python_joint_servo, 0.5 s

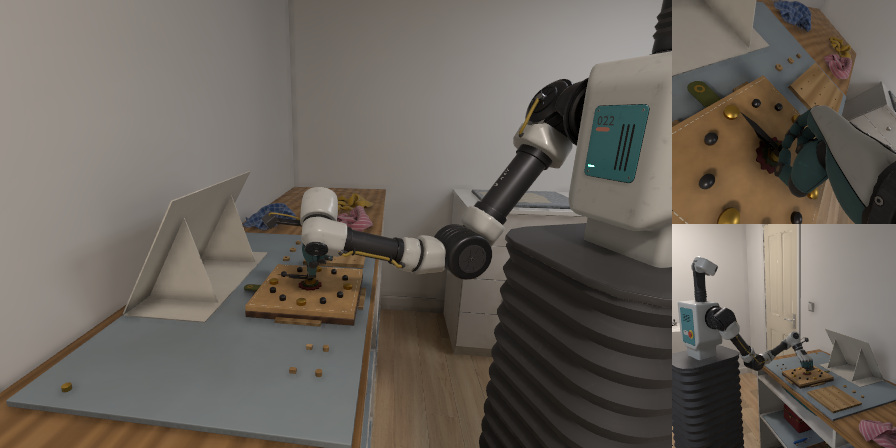R joints 29 0 77 -38 -105 85, 492 -340 63, 1 -1 -100, -10 -100 1, 0, tips 17 38 103, 19 54 105, 7 45 63, -10 42 57, -22 42 51. Torso joints 391. Base. Camera 584 476 434, -18 -94 -28, -98 18 0
arm.servo_j([0.512, 0.007, 1.347, -0.671, -1.840, 1.481])
arm.gripper.move(0.000)
arm.move_thumb(0.017, 0.038, 0.103)
arm.move_index(0.019, 0.054, 0.105)
arm.move_middle(0.007, 0.045, 0.063)
arm.move_ring(-0.010, 0.042, 0.057)
arm.move_little(-0.022, 0.042, 0.051)
torso.move(0.391)
base.move(0.000, 0.000, 0.000)

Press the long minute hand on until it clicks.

arm.servo_j([0.525, 0.006, 1.366, -0.673, -1.877, 1.448])
arm.move_thumb(0.017, 0.037, 0.104)
arm.move_index(0.019, 0.055, 0.105)
arm.move_middle(0.007, 0.045, 0.064)
arm.move_little(-0.021, 0.041, 0.052)
